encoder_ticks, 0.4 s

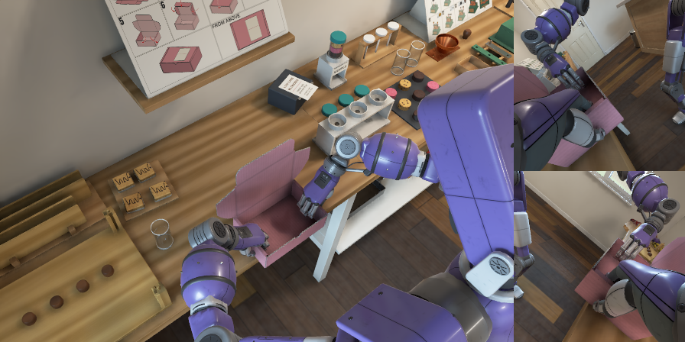R joints 50 31 -50 77 85 -73 -73, 437 -93 24, 1 4 -100, -14 99 3, 4, tips 16 48 123, 21 68 124, 4 67 125, -12 64 120. L joints 55 41 -61 78 97 -65 -76, 434 141 26, 2 -4 -100, 10 99 -4, 4, tips 16 -51 121, 21 -70 124, 4 -69 123, -12 -69 121. Torso joints 526. Base. Camera 25 455 1121, 46 -36 -81, -60 -80 2
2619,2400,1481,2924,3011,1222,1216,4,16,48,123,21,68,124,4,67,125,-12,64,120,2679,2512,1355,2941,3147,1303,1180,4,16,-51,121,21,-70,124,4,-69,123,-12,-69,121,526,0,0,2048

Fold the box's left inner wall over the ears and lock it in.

2644,2380,1482,2883,3013,1209,1202,0,16,66,115,21,56,121,4,64,124,-11,57,117,2699,2494,1357,2907,3146,1286,1171,0,17,-64,116,21,-61,122,4,-66,123,-12,-66,121,526,0,0,2048
